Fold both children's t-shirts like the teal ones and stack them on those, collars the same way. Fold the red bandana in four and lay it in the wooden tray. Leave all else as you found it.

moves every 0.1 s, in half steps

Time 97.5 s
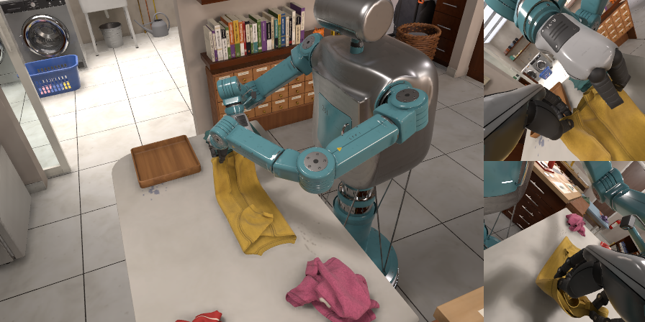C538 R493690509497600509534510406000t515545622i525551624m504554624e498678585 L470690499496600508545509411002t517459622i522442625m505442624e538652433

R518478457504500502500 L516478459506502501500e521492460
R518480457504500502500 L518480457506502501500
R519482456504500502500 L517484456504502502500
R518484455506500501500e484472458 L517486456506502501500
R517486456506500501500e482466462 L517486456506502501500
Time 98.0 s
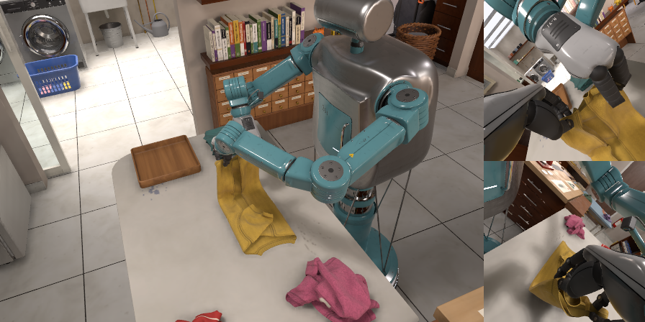C538 R498686498495599514534515407000t515545622i525551624m504554624e495673573 L475685488494599513543514411001t517458622i522442625m505442624e544652422

R516488459504500502500 L516488459506502501500m500508497
R516492463504500502500 L514492462504502502500
R513494468504500502500e493476471 L513494468504502502500i497518492
R511496473503500501500e491472479 L510496472
R510496479503500501500e492476484 L508498476503500501500i498519492
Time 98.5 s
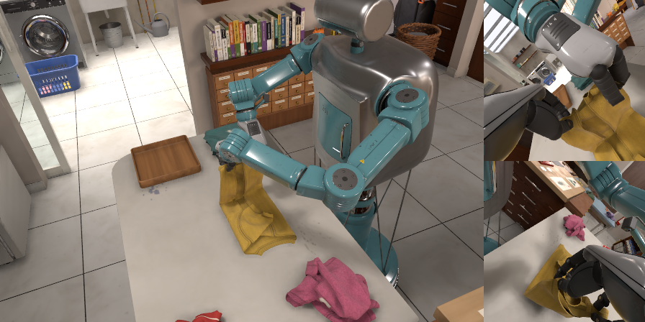C538 R501684489494598518533519408000t515546622i525551624m504554624e493666565 L478683479492598516542518411001t515458622i518441625m505443624e550653416

R508500483e494482487 L508498483503500501500
R504500488e496486493 L505500490
R501500494500500500500
R500500500
hold
hold
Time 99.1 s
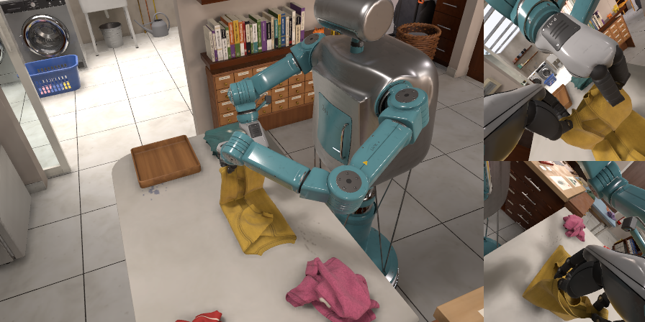C538 R502684487493598519533520408000t515546622i525551624m504554624e492663563 L479683477492598517542519411001t514458622i517442625m505443624e552653414

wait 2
R502502496 L501500494503500501500
R505502490503500501500e495486492 L504502488504500502500
R507504481504500502500e493478486 L507504481504502502500
R507504478504500502500e497478481 L507506478506502501500
R510506475506500501500 L509508473507500503500
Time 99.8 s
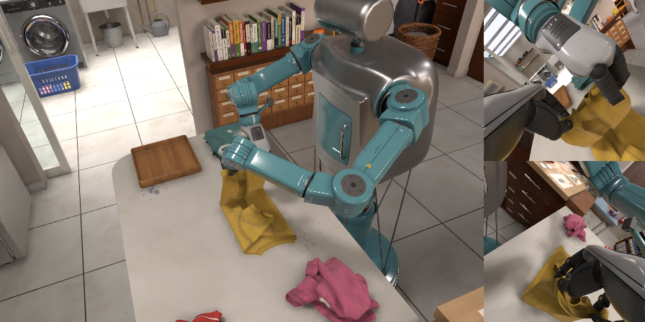C538 R503684484492597521533522408000t515546622i525551624m504554624e491660560 L480684474491598520541522411001t514458622i517442625m505443624e555655412

R511508469506500501500 L511510469508500505500
R514512462506500501500 L513512465509502503500
R514514462507500503500 L513514461509502503500
R515516461507500503500 L514518460509502503500
R514518460505500504500 L514520460509502503500
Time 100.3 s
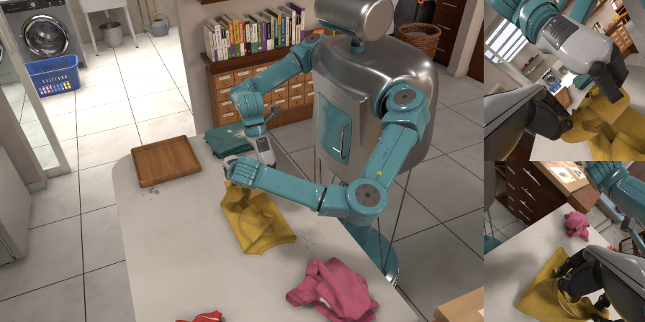C538 R507687475491596527533528410000t515546622i525551624m504554624e494658550 L483687465488595528539531413001t514458622i517442625m505443624e563659408

R516520459505500504500e513484461 L514522460509502503500
R515520461507500503500e509474463 L514522460509502503500
R514520462e509470466 L513522461509500503500
R514522462504500502500e511472466 L514524462508502505500
R515526461504500502500e516474463 L514526462508502505500
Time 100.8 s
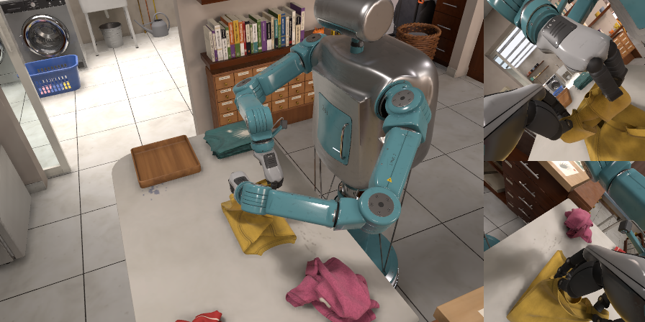C538 R511693465489594532532534412000t515546622i525551624m504554624e498652540 L487693455485592536536539415001t515458622i517441625m505443624e570664406

R515528461504500502500e520478461 L514530462509502503500
R514530462504500502500e523480461 L511532462508500502500
R512532464504500502500e525486462 L512534464507500503500
R510534465503500501500e530496461 L513534465507502503500
R511536466503500501500 L513538468507502503500
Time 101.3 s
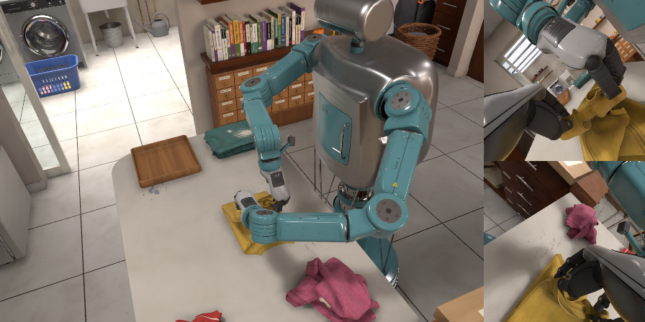C538 R514701456487592536532538413000t515546622i525551624m504554624e504648529 L491701445482589543534546418001t515458622i517441625m505443624e574668406

R512538471 L509538470507502503500
R511538473501500502500 L510538472506502501500
R507534478 L509536477506502501500
R504522488501500502500 L507532481
L505520490
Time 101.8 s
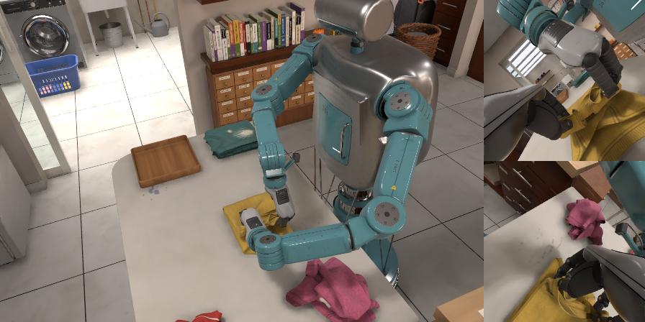C538 R516710450486592538531540414000t515546622i525551624m504554624e513651522 L493711439481586548532551420001t515458622i517441625m505443624e574672408

L502508496500500500500
hold
hold
hold
R499502498497500499500 L499500498
R501504497496502498500 L499502498
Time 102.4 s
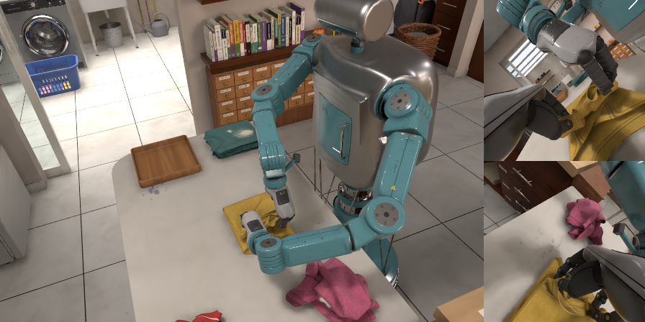C538 R516710450486592537531539414000t515546622i525551624m504554624e512651523 L493712438481586548532551420001t515458622i517441625m505443624e574672409

R502508496493502497500 L501504497
R501510494491502497500 L501506497498500501500
R501510494488502496500 L502506496497500499500
R501510494487502494500 L502506496496500498500
R501510494488502496500 L502506496494500499500
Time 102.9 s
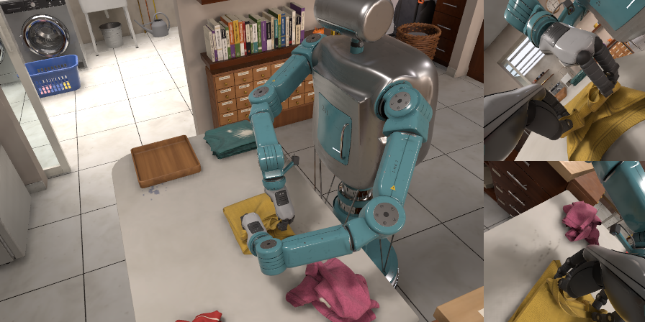C538 R517712448490595529531531410000t515546622i525551624m504554624e510654526 L494713438482587546532550419001t515458622i517441625m505443624e574672409

R501510494488502496500e488508515 L501506497493500497500
R503506493488502496500 L501504497493500497500
R501504497488502496500t504522489 L501502497493500497500t504478490
R502502496488500496500t503512494i495492496m500498498 L501500497492500498500t503487494i503514494m500503498
R501502497488500496500t501493500i496507500m500508500 L501500497489500498500t501504500i503500499m500494500e502486489
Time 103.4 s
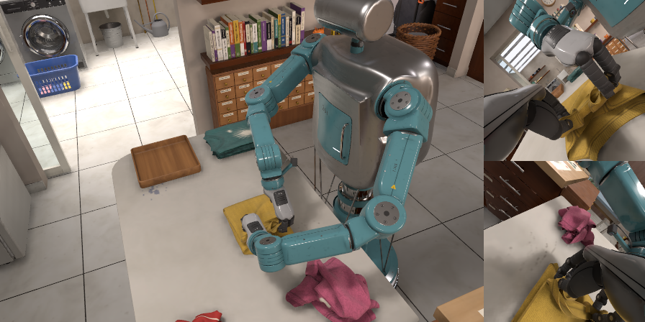C538 R517714446494598519530520407000t514546622i524551624m504554624e507657530 L494714437484590541533544416001t515458622i518441625m505442624e574671408

R502500499490502495500t501480502i497516501m500513501 L501500497488498496500t500517502i503490500m499488501
R500500500490502495500t502477503i499518501m501515501 L502498499487498494500t499519502i502488501m499488501
R499498498489502498500t501482502i499514501 L500498500483500492500t500516502i501489501m500492501
R500500500489500498500t500493501i500505501m500504501 L500498500481502493500t500506501i501496500m500498500
R502500499489500498500i500501500m500501500 L498496501481500493500
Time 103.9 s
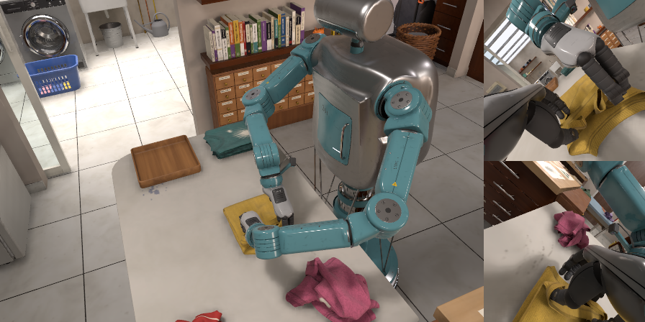C538 R518714445497600509530509405033t515523624i521571625m504570625e504660535 L494714436489595528535530411033t515478624i521429625m504429625e574667406

R500500500491502497500t500501500i500499500 L500498500481500493500t500499500i500501500
R502498499491502497500 L500498500484500494500
R501500497491500497500 L502500499487500494500
R501502494491500497500e494502513 L502498496488500496500
R501502494491502497500 L503500493490500495500
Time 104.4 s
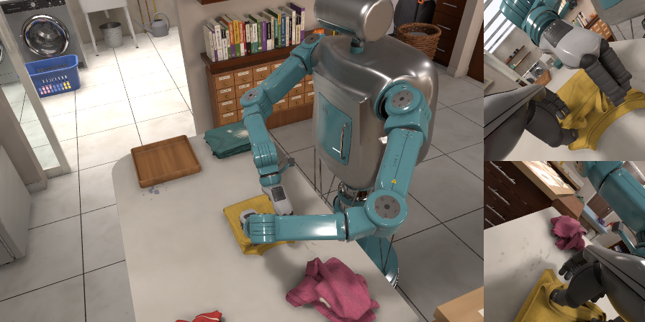C538 R518714445500600500529500404031t515524624i521570625m504570625e503662538 L495714435494599514536515408031t515477624i521430625m504430625e573664404

R503500493489502498500e494498509 L502500492491500497500
R505500490488502496500 L503502491491500497500
R506500487488502496500 L506502487491500497500
R506504487491502497500 L506502484491500497500
R506502484489502498500 L505500482491500497500
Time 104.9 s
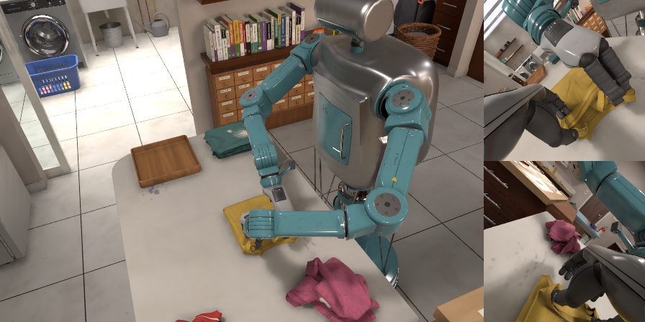C538 R519714441503599490527490404031t515524624i521570625m504570625e503664540 L496714431498600505537506407031t515477624i521430625m504430625e573662404

R507502481489502498500 L505500482493500497500
R507502481489502498500 L506502484493500497500
R505502482491502497500 L508504483493500497500
R506504484492502498500e504504495 L508502483493500497500
R506502484492502498500 L506502484493500497500
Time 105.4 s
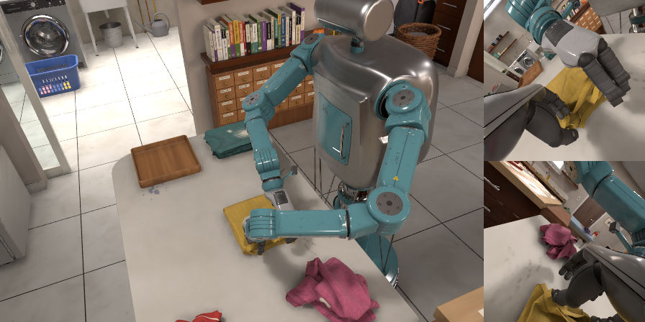C538 R521715436505598481525481405031t515524624i521570625m504570625e504666539 L498715427500600499537499407031t515477624i521430625m504430625e574660403

R506502487492502498500 L505502485
R505502490494502499500 L503502486497500499500
R503502491494502499500 L503500491497500499500
R503500493 L503500493497500499500
R501498497 L501498497
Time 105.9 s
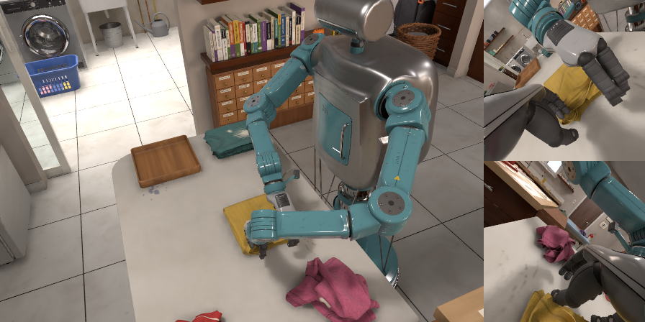C538 R523715433506597476523475406031t515524624i521570625m504570625e506668538 L499715424501600496537496407031t515477624i521430625m504430625e574660402

R502494499 L500496500
R501488502 L500488500
R501482504 L500482500
R500476507 L500476500
R498472508 L500472500
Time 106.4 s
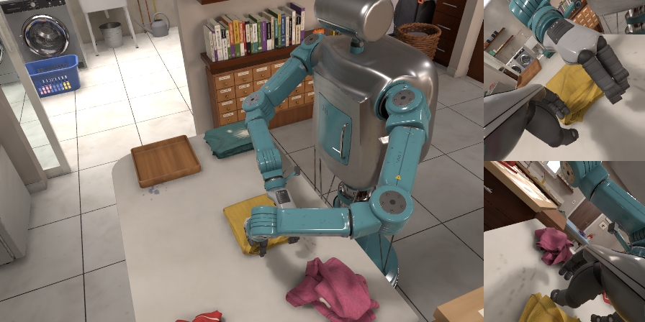C538 R523712434506597476523475406031t515524624i521570625m504570625e504666539 L499712424501600496537495407031t515477624i521430625m504430625e574659402

R499466510 L500466500
R499464510e478472510 L500462500e498478494
R499464513e475462509 L500464500
R499468513e479468509 L502468499
R499476510 L500474500
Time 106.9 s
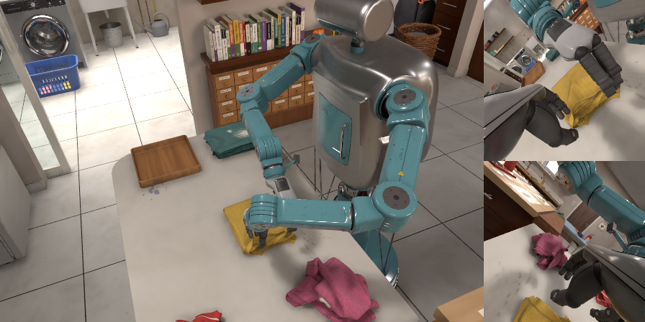C538 R522703437506597476523475406031t515524624i521570625m504570625e499659541 L499703423501600496537495407031t515477624i521430625m504430625e574654400

R500482507 L500482500
L500492500
hold
hold
hold
R497498509500502500500t500497500i500503500m500503500 L498500501t500503500i500497500m500497500
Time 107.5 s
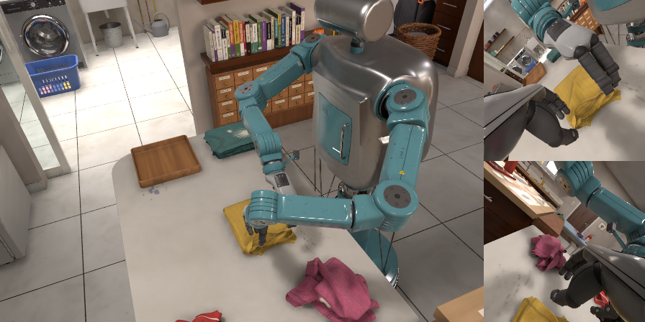C538 R522700438506597476523475406031t515524624i521570625m504570625e498658542 L499700423501600496537495407031t515477624i521430625m504430625e574653400

R491496520500504500500t500496500i500504500m500504500 L498500504t500507500i500492500m500492500
R485492529500504500500 L497500507t500507500
R482490535500506500500 L498500511
R479490545500508500500 L498500511
R475488552500510500500 L497500514
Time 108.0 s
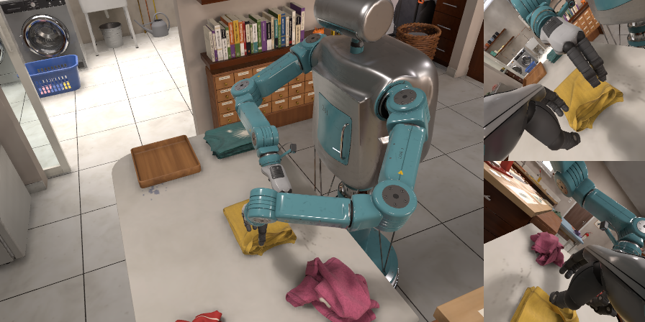C538 R518698446505597476519475405039t515520624i521574625m504574625e494658550 L498700425501600496537495407046t515484624i521423625m504422625e574654400

R470486560500512500500 L497500517
R467484570500514500500 L497500521
R464484576500516500500e479492578 L496500524
R462482580502516499500 L495500525499500498500
R461482583502518499500 L494500528
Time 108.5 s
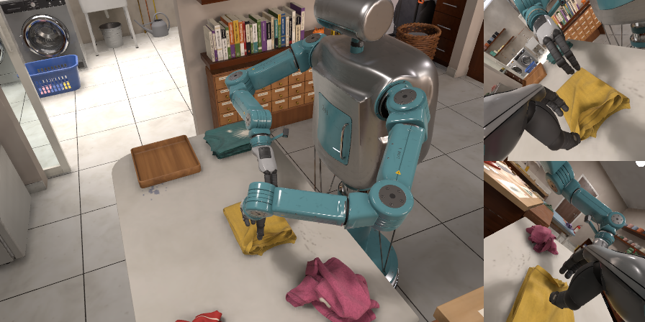C538 R509694464502597475506475403039t515520624i521574625m504574625e488658570 L497700431502600495537495407046t515484624i521422625m504422625e572654401

R461484583500518500500 L494500530
R461486583500518500500 L495500532
R461484583502518499500 L495500532
R463486582503520501500 L495500532
R462486580500520500500 L495500532
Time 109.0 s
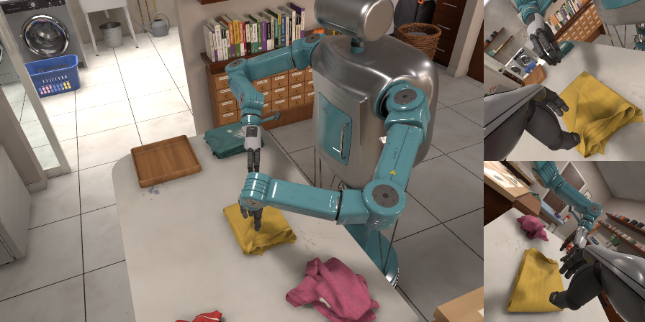C538 R498690486497597475489475404039t515520624i521574625m504574625e488656592 L496700439502600495537495407046t515484624i521422625m504422625e569655403

R463486582500520500500 L494502535
R463486582502520499500e519476581 L495502537
R463488582502522499500e524474577 L495504539
R462488580500522500500e531476577 L495504539500500500500
R462488580500522500500 L494506542
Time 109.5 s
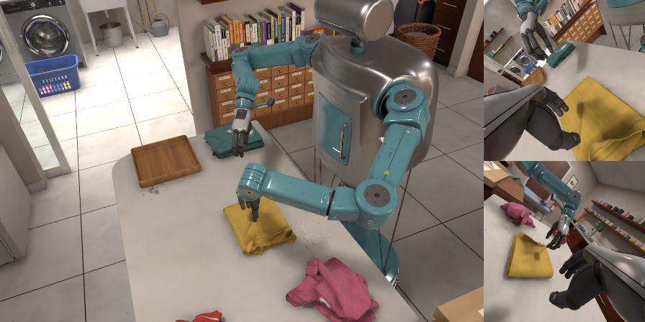C538 R488686507493597476471475408039t515520624i521574625m504574625e494651614 L494701449502600495537494407046t515484624i521422625m504422625e566656405

R464488581500522500500 L495510544497500499500
R464488581498524501500 L496514545
R462490580498524501500 L495514547
R463490579498524501500 L494516549499500498500e478504517
R465490578498524501500 L495516551497502499500
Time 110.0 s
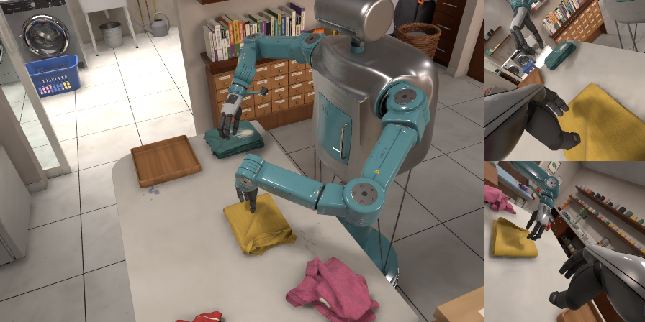C538 R478683529487596476452473417039t515520624i521574625m504574625e506645632 L493705461503600493537493407046t515484624i521422625m504422625e561658409

R467492574498524501500 L494516549
R468492568498524501500 L497516547497500499500
R473494561499520503500 L497516543
R476494554499518503500 L496514538
R479496545500516500500 L497512533
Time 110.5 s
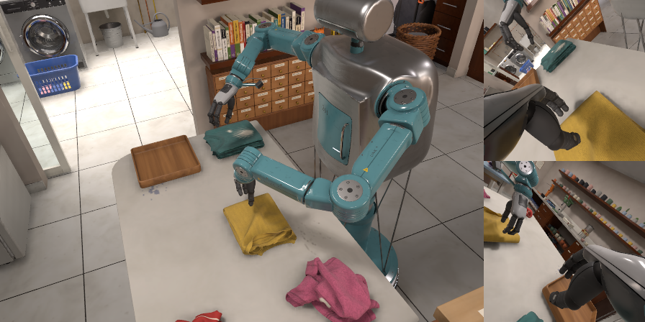C538 R470681546481596478437471428039t515520624i521574625m504574625e518639643 L491709472504600491536490407046t515484624i521422625m504422625e555661415

R484496537500514500500 L499510527499502498500
R488498529500510500500 L499508520
R491498523500506500500 L498506516
R493500512500504500500 L498504508
hold
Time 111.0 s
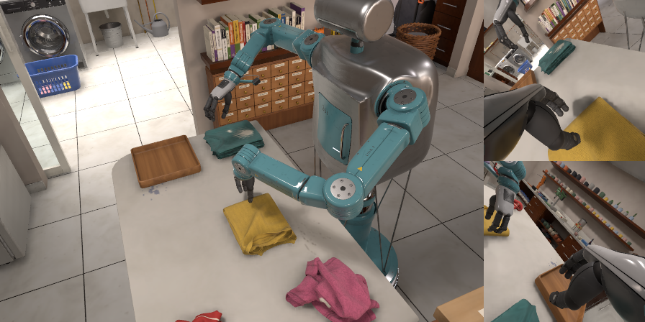C538 R466680553479596479431471433039t515520624i521574625m504574625e522636646 L491710478504599491535490407046t515484624i521422625m504422625e553662418

L500500500
hold
hold
L500506500
L500514500
L502522499
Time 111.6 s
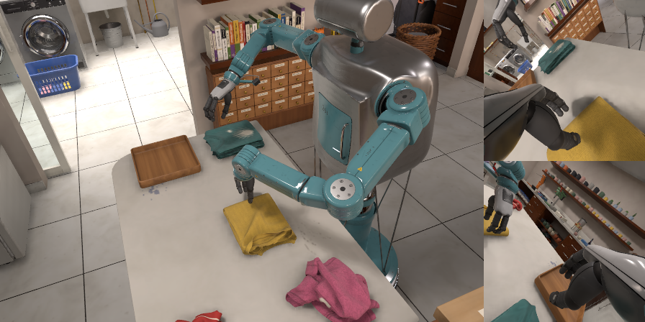C538 R466681553479596480431471434039t515520624i521574625m504574625e522636645 L491712478504599491535490407046t515484624i521422625m504422625e553662418

L501526497
L501528497
L500526500
L500522500
L500518500
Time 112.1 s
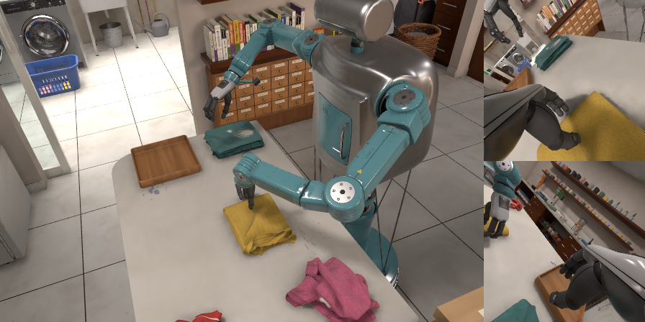C538 R466681553479596480431471434039t515520624i521574625m504574625e522636645 L491718477504599491535490407046t515484624i521422625m504422625e554665419

L500510500
hold
hold
hold
hold
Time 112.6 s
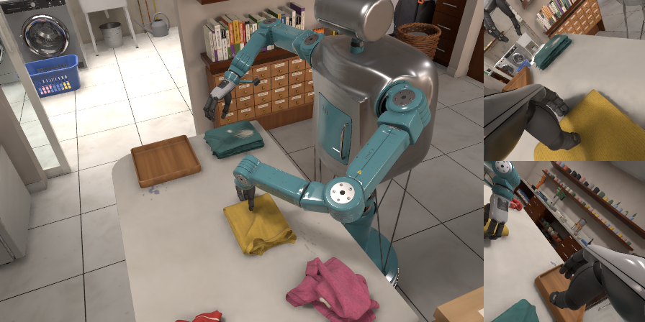C538 R466681553479596480431471434039t515520624i521574625m504574625e522636645 L491720477504599491535490407046t515484624i521422625m504422625e554666419

hold
L499502498
L499504498t500501500
L500508500
L502508499
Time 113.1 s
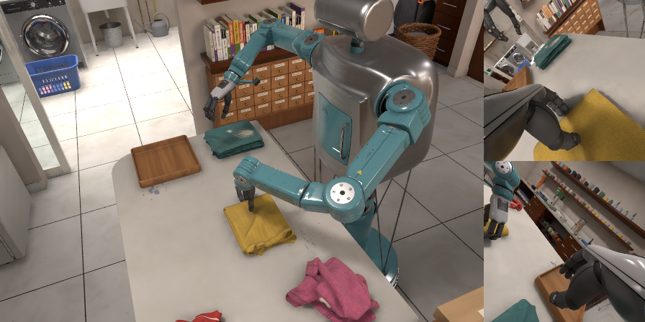C538 R466681553479596480431471434039t515520624i521574625m504574625e522636645 L491720477504599491535490407047t515484624i521422625m504422625e554666419

L502508499
L502508499
hold
L500506500
R500500500
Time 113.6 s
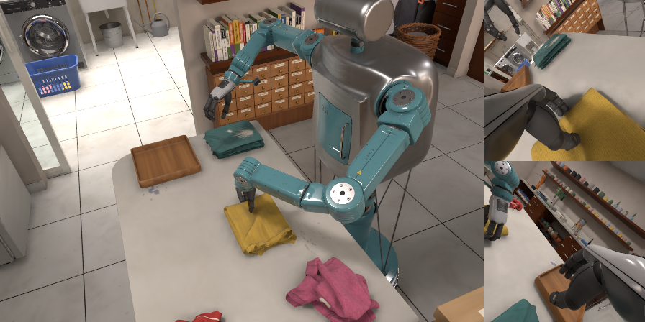C538 R466680553479596480431471434039t515520624i521574625m504574625e522636645 L491721477504599490535490407047t515484624i521422625m504422625e554667420

L501506497t501500500
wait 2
L502506499i500501500m500501500
Lt500497500i500502500
Lt500500501i500501500
Lt500496500i500502500m500501500
L501508497t500499500i500501500
Lt500498500i500501500
L503506498t501490498i500506499m500503499
Lt501482497i499511498m500506499
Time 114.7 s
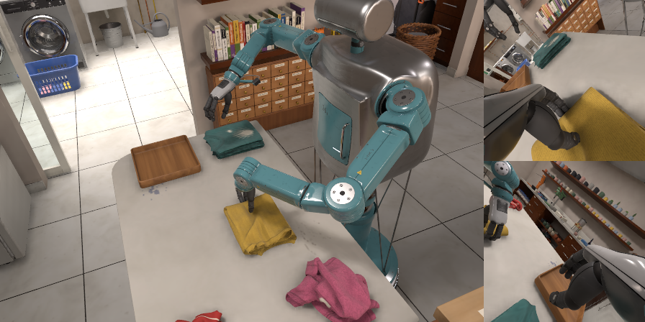C538 R466680553479596480431471434039t515520624i521574625m504574625e522636646 L491722477504599490535489407042t515482624i521426625m504424625e554667419

Lt502478495i499513497m500507498
L500506500t502487498i500507499m500505500
Lt501496500i500502500m500503500
L501506502t500502501i500500501
Lt500503502i500499501
L502506499t500504502m500501501
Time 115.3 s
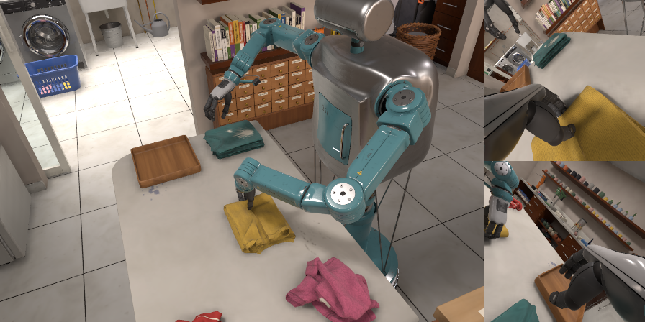C538 R466680553479596480431471434039t515520624i521574625m504574625e522636646 L491722477504599491535490407020t516468623i521435624m504431624e554667419

hold
L502508496t500504501i500499501
hold
Lt500505501i500499500
L502508496t500504501i500501500m500501500
Lt500502501i500502500
Lt500496499i500506499m500502499
L502506496t501490498i500509498m500504499
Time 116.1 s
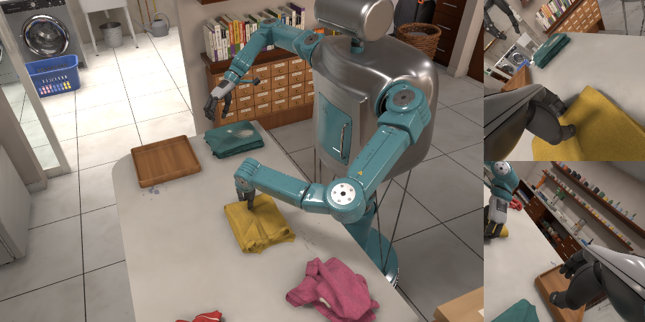C538 R466680553479596480431471434039t515520624i521574625m504574625e522636646 L491722476504599491535490407017t515467623i521437625m504433625e555667419

L502508496t501488497i500510497m500505499
Lt502483494i500512496m500507498
L502506499t502483494i500511496m500506498
L502506499500500500500t502481493i499513496m500506498
Lt502482493i499513495
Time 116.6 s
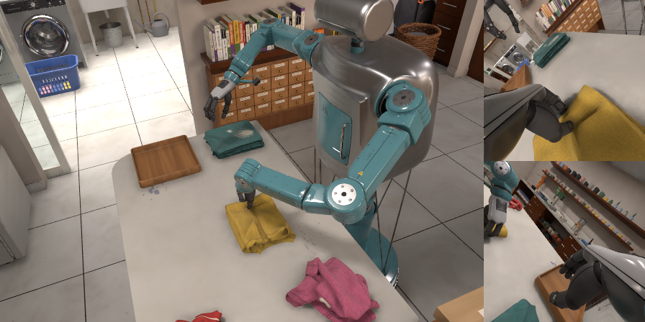C538 R466680553479596480431471433039t515520624i521574625m504574625e522636645 L491722476504599490536489407005t516461622i521441624m504441623e555667419

Lt502480491i499515494m500505498
L502506499t503479491i499516494m501505499
Li499517494
L503508498t503479491m500505499
Lt503478490i499518493m500506498
hold
L502506499t503477490i499519492
hold
L502508499m500506498
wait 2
Li500520492
L500500500
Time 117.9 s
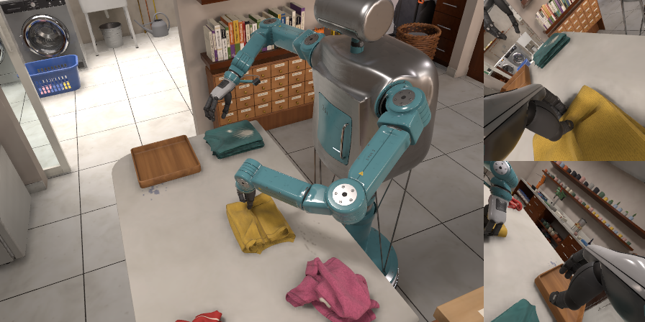C538 R466680553479596480431471434039t515520624i521574625m504574625e522636646 L492722476504599490536490407003t515460622i521441625m504443624e555667419

L502498499t503476489
L503496498m501507497
L503488498503500501500
L502478496
L502470496503500501500
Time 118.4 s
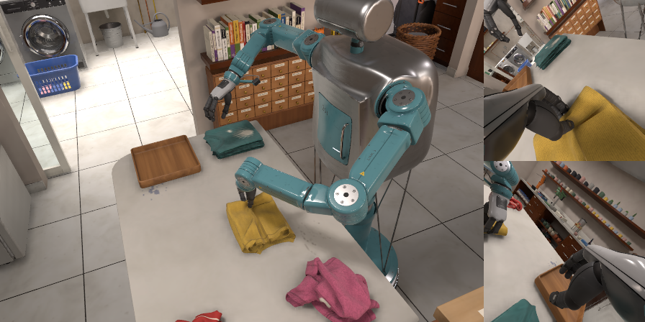C538 R466680553479596480431471433039t515520624i521574625m504574625e522636646 L492719475504600491536491407002t516460623i523442625m505444624e556666417

L502464496503500501500
L503458493504500502500
L503454491504500502500
L505452490504500502500
L502450489506500501500
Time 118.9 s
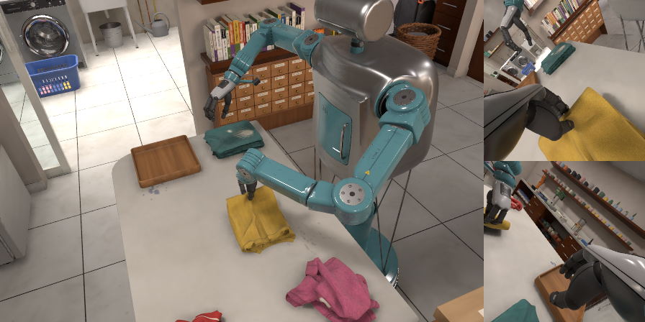C538 R466680553479596480431471434039t515520624i521574625m504574625e522636646 L493708473502600494536494407002t516460623i523442625m505444624e557662414

L505452485
L506454484504500499500
L507454481506500501500
L508454476506500501500
L510454475506500501500
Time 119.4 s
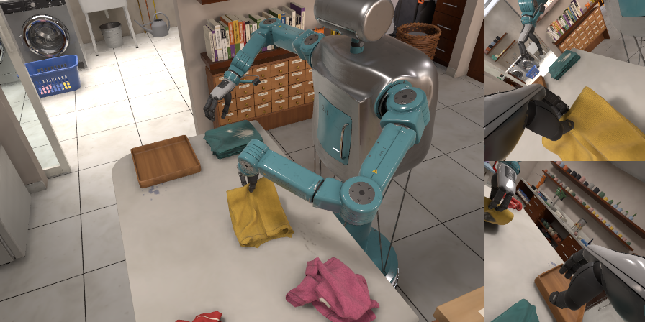C538 R466680553479596480431471434039t515520624i521574625m504574625e522636646 L495695469501600499536499407002t516460623i523442625m505444624e560658410

L510456475506500501500
L510456475504500502500e516478480
L510456475507500503500e517478482
L510458475507500503500e518482484
L508460476506500501500i497520492
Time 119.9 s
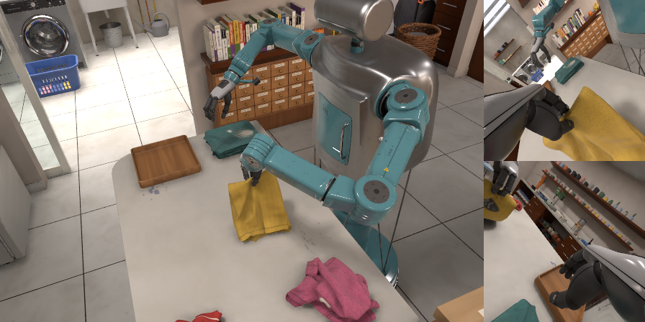C538 R466680553479596480431471434039t515520624i521574625m504574625e522636646 L497684462498600504536504407002t516460623i523442625m505443624e565653405

L508460476506500501500
L508460476508498502500
L508460476508498502500t502475489
L509460477508496502500
L507462478507496503500i496520491
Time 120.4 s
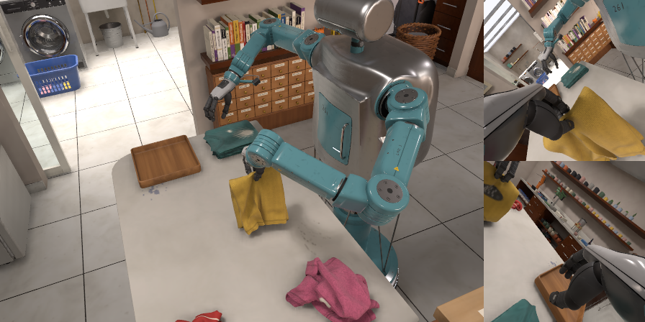C538 R466680553479596480431471434039t515520624i521574625m504574625e522636646 L499673456496599511538511408002t516460623i524442626m505443624e569650401

L507466481508496505500m500508496
L507472481507496503500t503475488
L506476484507496503500
L506478487506496501500m500508497
L503482491506498501500
